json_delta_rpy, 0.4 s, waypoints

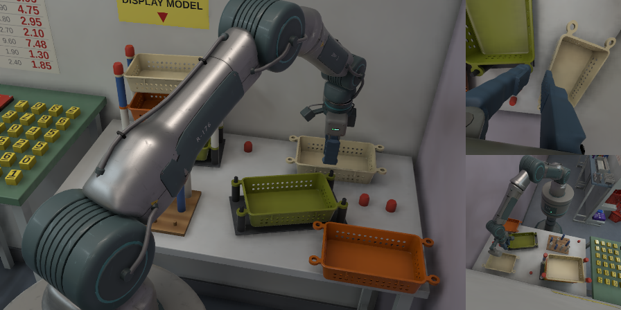R 743 -124 119, 12 3 -99, 95 28 13, 24. Base. Camera -284 -352 849, 73 36 -59, 45 -89 1

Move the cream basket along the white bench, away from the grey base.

{"arm": {"position": {"x": 2.6, "y": -4.1, "z": -3.1}, "rotation": {"roll": 0.3, "pitch": 0.3, "yaw": 0.0}}, "base": {"forward": 45.4, "left": -35.2, "turn_left": 0.1}}
